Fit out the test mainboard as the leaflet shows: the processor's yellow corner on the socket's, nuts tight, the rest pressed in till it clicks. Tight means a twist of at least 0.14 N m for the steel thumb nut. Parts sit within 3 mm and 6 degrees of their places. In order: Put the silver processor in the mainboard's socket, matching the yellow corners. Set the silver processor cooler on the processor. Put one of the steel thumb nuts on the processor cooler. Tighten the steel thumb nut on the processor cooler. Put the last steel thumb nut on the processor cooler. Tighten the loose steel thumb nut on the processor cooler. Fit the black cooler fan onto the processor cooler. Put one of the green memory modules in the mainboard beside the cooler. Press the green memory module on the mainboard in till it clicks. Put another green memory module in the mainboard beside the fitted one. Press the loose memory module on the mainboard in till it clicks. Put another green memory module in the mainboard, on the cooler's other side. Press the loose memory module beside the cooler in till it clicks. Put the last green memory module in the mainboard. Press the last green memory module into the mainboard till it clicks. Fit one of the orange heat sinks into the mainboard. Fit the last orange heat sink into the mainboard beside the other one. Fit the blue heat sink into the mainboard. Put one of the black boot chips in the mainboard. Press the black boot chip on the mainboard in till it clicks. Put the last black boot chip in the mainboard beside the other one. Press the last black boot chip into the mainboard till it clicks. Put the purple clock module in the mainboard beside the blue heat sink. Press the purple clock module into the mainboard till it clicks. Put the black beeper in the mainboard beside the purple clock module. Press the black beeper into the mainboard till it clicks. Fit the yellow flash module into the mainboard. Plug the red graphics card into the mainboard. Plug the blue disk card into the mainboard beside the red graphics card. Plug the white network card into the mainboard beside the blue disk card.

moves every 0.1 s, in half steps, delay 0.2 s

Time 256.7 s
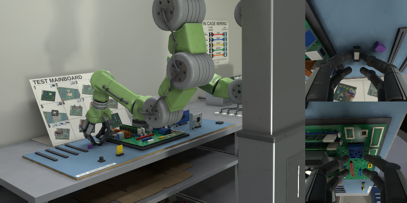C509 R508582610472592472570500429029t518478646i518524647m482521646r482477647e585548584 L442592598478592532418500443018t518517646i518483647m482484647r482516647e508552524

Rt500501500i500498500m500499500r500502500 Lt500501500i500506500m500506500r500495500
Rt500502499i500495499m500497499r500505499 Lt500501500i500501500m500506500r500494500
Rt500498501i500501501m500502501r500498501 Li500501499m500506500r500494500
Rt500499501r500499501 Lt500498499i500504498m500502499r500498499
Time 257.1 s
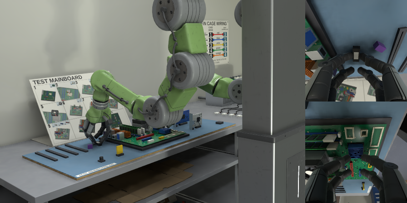C509 R508582610472592472570500429020t518482646i518518646m482517645r482482646e585548584 L442592598478592532418500443013t518514647i518485648m482490647r482511647e508552524

Lt500495498i500510497m500506497r500495497
R501498499 Lt500491497i500515495m500510494r500490494
Lt500490497i500516494m500512494r500488494
R501496499 Lt500493497i500510496m500507496r500493496
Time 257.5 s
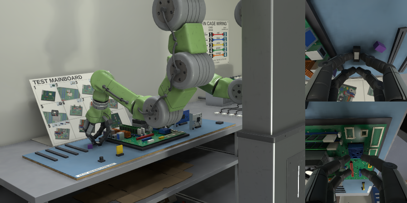C509 R508582610472592472570500429022t518481647i518519647m482519646r482481647e585548584 L442592598478592532418500443012t518515646i518487647m482494647r482507646e508552524

R503486500500504500500 Lt500496498i500507497m500504498r500496498
R503474503500514500500
R507462515500534500500 L501492499i500507498r500496499
R515454531501552501500 L501482499
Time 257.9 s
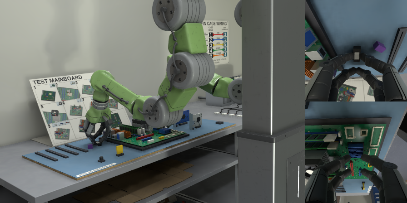C509 R508581610472592473570500428022t518481647i518519647m482519646r482481647e585548584 L442592598478592532418500443010t518514646i518488647m482494646r482506645e508552524

R519460543500568500500 L503462500501506501500
R521472550500578500500 L508446500500514500500
R521484553500584500500 L523436500500522500500
R521488550501584499500 L541440501500530500500r500495498
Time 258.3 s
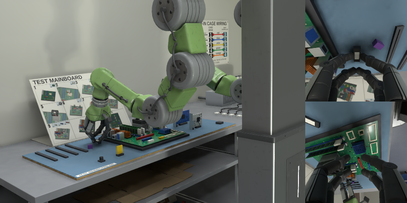C509 R510573616464592484541500409022t518481647i518519647m482519646r482481647e587548583 L442588598478592532417500444011t518515646i518488647m482494646r482507646e507552524

R519492549501584499500 L567460503500538500500t500494498i500509496m500506497r500494497
R517494546500584500500 L589484505500546500500t500493498i500510496m500508497r500492497
R518496545500584500500 L610498506499556499500t500492497i500512495m500509496r500491496
R518498545500584500500 L623500507499564499500t500491497i500513495m500510496r500490496
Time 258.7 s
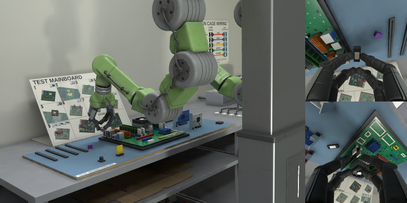C509 R514570627462592507483500402022t518481647i518519647m482519646r482481647e590551581 L450577598485592536408500462011t518515646i518488647m482494646r482507646e509549524

R517498546500584500500 L626498507501568499500t500490496i500514494m500511495r500489495
R515500548500584500500 L629500507501572499500
R515500548500584500500 L627500509500572497500
R517500552501584499500 L627500509499568499500
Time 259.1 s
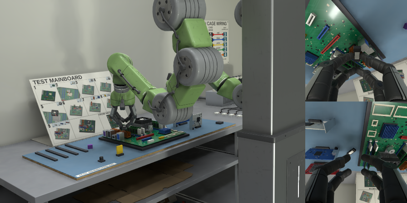C509 R518570638472592527430500429022t518481647i518519647m482519646r482481647e588553582 L474577600501592539400499504010t518514646i518488647m482495646r482506646e516549518

R517498555501584499500 L626500507499562499500
R518498559500580500500 L619502509501556499500
R520498558500572500500 L599514506500544497500
R518498553500558500500 L574526504500532497500
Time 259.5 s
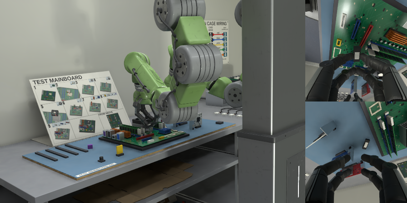C509 R522570649493592538402500481022t518481647i518519647m482519646r482481647e580551587 L501577602518592534413499549010t518514646i518488647m482495646r482506646e519548516

R514500541500540500500 L542534502501520499500
R510504527501526499500e488488516 L520534500501512499500
R507506513 L506526497501506499500
R503504503 L503512497t500493498i500510496m500507497r500493497
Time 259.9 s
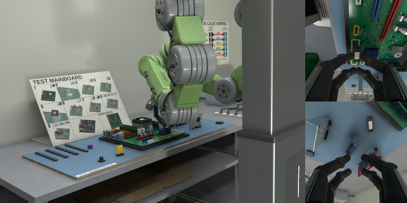C509 R525570660509592537403500524022t518481647i518519647m482519646r482481647e573548594 L517581603526592528428500569010t518514646i518488647m482495646r482506646e520549515

R501502499501500501500 L500504497t500496499i500506498m500504499r500497499
R500500497 L501500499500500500500m500504498
Lt500495498r500496498
hold
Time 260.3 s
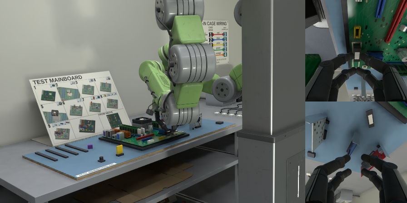C509 R526571662512592537404500529022t518481647i518519647m482519646r482481647e572548595 L517585603528592528430500571010t518515647i518488647m482494646r482506646e520550514

L499500499501500501500
L501500496503498506500
L503500494506498508500
L504502496504498507500
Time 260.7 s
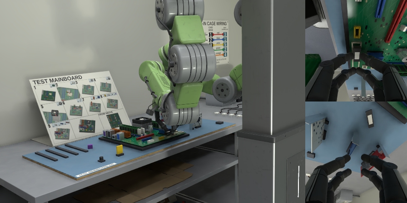C509 R526571662511592537404500529022t518481647i518519647m482519646r482481647e572548595 L517585603528592528430500571011t518515647i518488647m482494646r482507646e520550514

L503502497
L501504499
L501506499
L501506499
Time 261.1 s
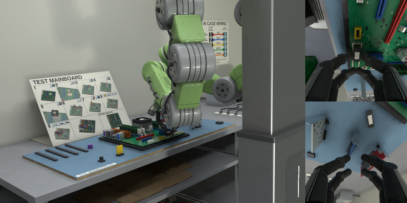C509 R526571662511592538404500529022t518481647i518519647m482519646r482481647e572548595 L517586602523592530429495570011t518515647i518488647m482494646r482507646e521550512

L501504499
hold
hold
hold
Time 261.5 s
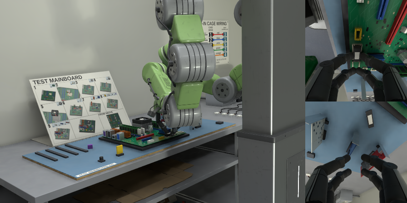C509 R526571662511592537404500529022t518481647i518519647m482519646r482481647e572548595 L518587602523592530429495570011t518515647i518488647m482494646r482507646e521551511

R501498499 Lt500498499i500503499m500502499r500498499
Lt500501500i500499500m500499500r500501500
hold
Lt500502500i500498500m500498500r500502500
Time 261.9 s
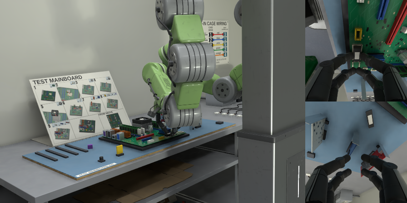C509 R526571662511592537404500529022t518481647i518519647m482519646r482481647e572548595 L518587602523592530429495570011t518515647i518488647m482494646r482507646e521551511

Lt500502500i500498500m500498500r500502500
Lt500503500i500497500m500496500r500504500
Lt500503500i500495500m500491501r500509501
Lt500501500m500491501
hold
Lr500503500
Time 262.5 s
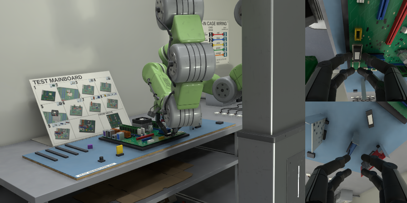C509 R526571662511592537404500529022t518481647i518519647m482519646r482481647e572548595 L518587602523592530429495570019t518519647i518484647m482489646r482512646e521551511

Lt500499500m500498500
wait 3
L501498499
L501496499
L500492497
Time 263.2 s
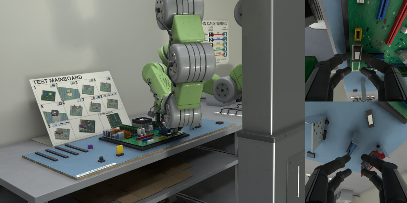C509 R526571662511592537404500529022t518481647i518519647m482519646r482481647e572548595 L518587602523592530429495570021t518518647i518481647m482481647r482518647e521551511

L500490497
L501492496496500504500
L504494493490500507500
L504498490486502512500
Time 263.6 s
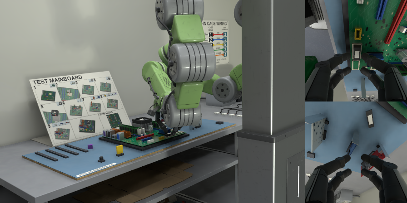C509 R526571662511592537404500529022t518481647i518519647m482519646r482481647e572548595 L517586602523593530429495570021t518518647i518481647m482481647r482518647e521550511

L503500489480502515500
L503498489478500517500
L504496490476500519500
L504498490478500517500
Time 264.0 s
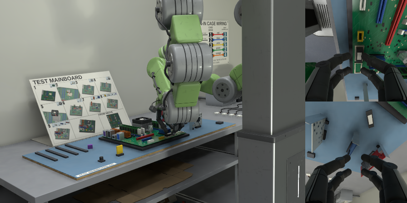C509 R526571662511592537404500529022t518481647i518519647m482519646r482481647e572548595 L518586600515597519430497571021t518518647i518481647m482481647r482518647e521548514

L504500490480500515500
L504500490485500510500
L503500491489500509500
L500500494494500506500
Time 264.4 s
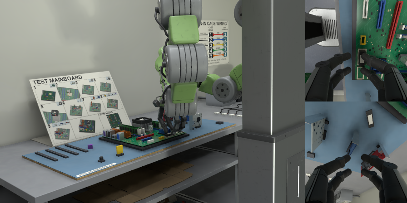C509 R526571662511592537404500529022t518481647i518519647m482519646r482481647e572548595 L518586598504600505430499571021t518518647i518481647m482481647r482518647e521544520

L501500496497500503500
L501500499499500501500
L501500499
hold
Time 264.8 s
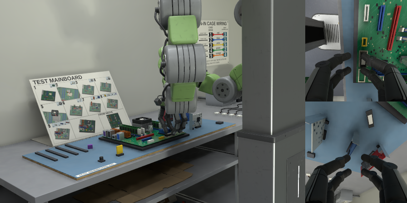C509 R526571662511592537404500529022t518481647i518519647m482519646r482481647e572548595 L518586597500600500430500571021t518518647i518481647m482481647r482518647e521543522

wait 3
L500500497
hold
hold
L500500497
L500508497
L499514499
L499516499
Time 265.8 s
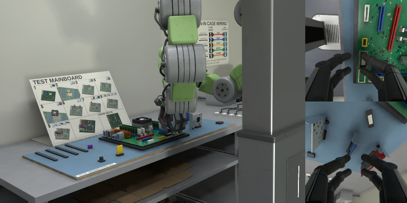C509 R526571662511592537404500529022t518481647i518519647m482519646r482481647e572548595 L518586597500600500430500571021t518518647i518481647m482481647r482518647e521543522

L498520496
L498524496t500503501r500503501
L499526496
Lt500505502r500505503
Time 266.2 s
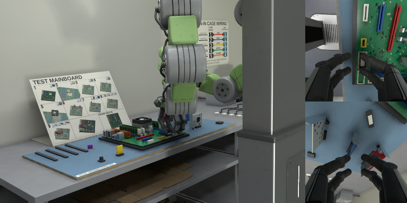C509 R526571662511592538404500529022t518481647i518519647m482519646r482481647e572548595 L517587597499600501430499571019t518516646i518481647m482481647r482516645e521544522

L501524493t500507503r500507504
Lt500508504r500508504
Lt500509504r500509504
L503522491t500513504i500498499m500497500r500513504
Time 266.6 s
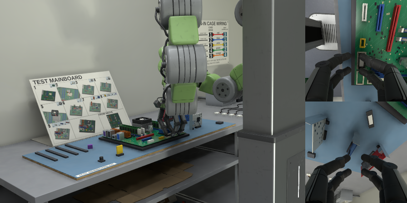C509 R526571662511592538404500529022t518481647i518519647m482519646r482481647e572548595 L517588597499600502430497571017t518514644i518481647m482481647r482514644e521544522

L504512493t500516504i500496499m500496500r500516504
L506498494t501517504m500496500r500517504
L501488499t501516503r500516503
L493478499497498497500r500513502
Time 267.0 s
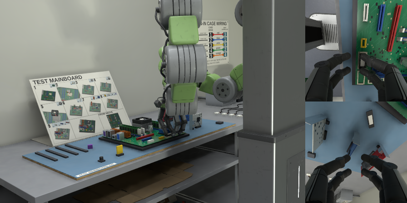C509 R526571662511592538404500529022t518481647i518519647m482519646r482481647e572548595 L518587597499600502430498571022t518518645i518480646m482479647r482517645e521544521

R497492494 L469466495500490497500t500496499r500501500
R490486485 L443460490503484497500t499491499r500493499
R471488467 L412468485504476496500t499491498r500491498
R455498451 L391480484506468497500
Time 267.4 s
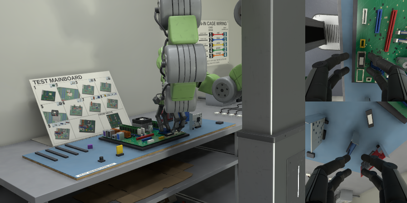C509 R526571662511592537404500529022t518481647i518519647m482519646r482481647e572548595 L515583597500600500428500569039t519532648i518477646m482477647r482533649e521542522

R444514443 L379490481507460496500r500496499
R447528446 L378496483507458496500
R465536464 L378498483508456497500r500499500
R484536482 L378500483510454498500
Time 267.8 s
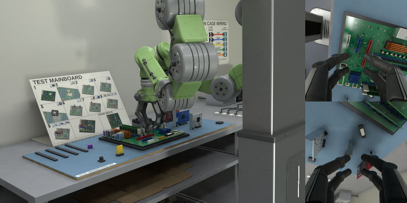C509 R518571654511592538404500529022t518481647i518519647m482519646r482481647e569547593 L494579594503600505415500552030t518523646i518477646m482477647r482524647e517540522

R497526494 L379500484508452500500
R503514497 L379500484508454500500
R503506500 L381504483509458503500
L384512483509462503500
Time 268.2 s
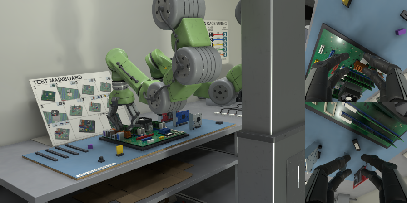C509 R512578649512592538404500529022t518481647i518519647m482519646r482481647e568549591 L469579591504599512402501522030t518523646i518477646m482477647r482523647e510542525

L399522487507468501500
L421530490506476503500
L453534494503486503500
L480530498503492503500
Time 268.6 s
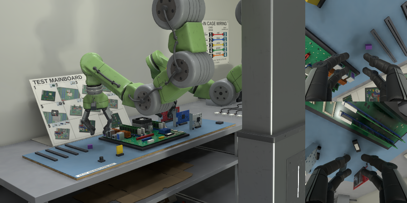C509 R513579649511592538404500529022t518481647i518519647m482519646r482481647e568550591 L445581588500598518400501495030t518523646i518477646m482477647r482523647e500544528

R504498499 L497522500
L503512500
L503504500
hold
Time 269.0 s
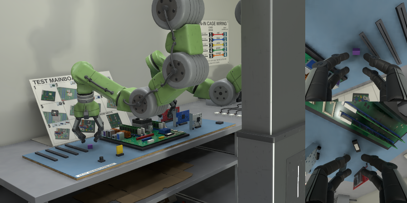C509 R513579649511592538404500529022t518481647i518519647m482519646r482481647e568550591 L438588587498598520401501488030t518523646i518477646m482477647r482523647e498546528

hold
hold
hold
L503498500
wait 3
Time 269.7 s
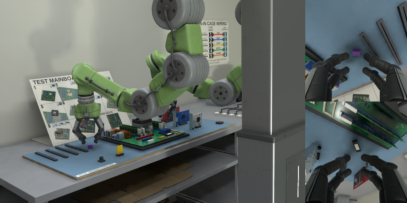C509 R513579649511592538404500529022t518481647i518519647m482519646r482481647e568550591 L438588587498598520401500488030t518523646i518477646m482477647r482523647e498546528

R501510501
R499524504
R499542504500498500500
R499552504
R501548501
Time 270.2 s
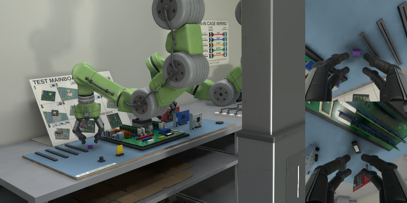C509 R512582650511592538404500529022t518481647i518519647m482519646r482481647e568551591 L438588587498598520401500488030t518523646i518477646m482477647r482523647e498546528

R501534499
R503522497
R501510499
hold
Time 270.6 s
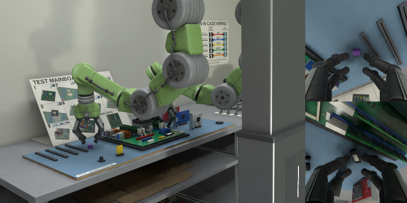C509 R512591650511592538404500528022t518481647i518519647m482519646r482481647e570554591 L438588587498598520401500488030t518523646i518477646m482477647r482523647e498546528

R503500500
hold
hold
hold
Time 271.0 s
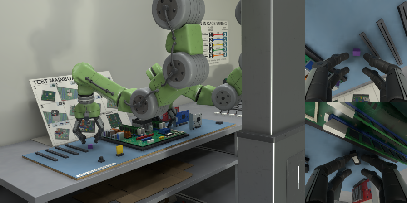C509 R512592650511592538404500528022t518481647i518519647m482519646r482481647e570554590 L438588587498598520401500488030t518523646i518477646m482477647r482523647e498546528

Rt500502500i500499500r500502500
Rt500506500i500495500m500496500r500506500 L503498500
hold
Rt500506500i500495500m500496500r500506500
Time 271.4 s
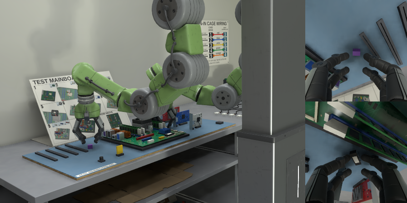C509 R512592650511592538404500528021t518482647i518519647m482519646r482482647e570554590 L438588587498598520401500488030t518523646i518477646m482477647r482523647e498546528

Rt500506500i500494500m500496501r500506500
Rt500501500i500499500m500496501r500506500
Rm500495500r500506499
R503502500m500494499r500506499
